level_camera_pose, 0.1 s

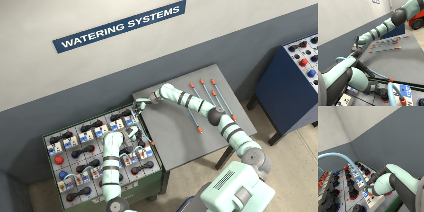R -97 1452 666, -42 45 -79, -87 4 49, 0, tips 12 31 105, 13 47 106, 6 37 53. L -67 1418 525, 36 93 -9, -39 7 -92, 5, tips 12 -27 104, 13 -52 105, 6 -37 63. Base. Camera 2394, 2 90 44, 100 -2 0
R476863417458545421413504549000t500500500i500500500m500500500 L483854381536593491461507408005t500500500i500500500m500500500 B500500500

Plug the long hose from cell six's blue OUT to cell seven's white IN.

R476864417t504526488i505475488 L483854381537593491461507408005i499500500
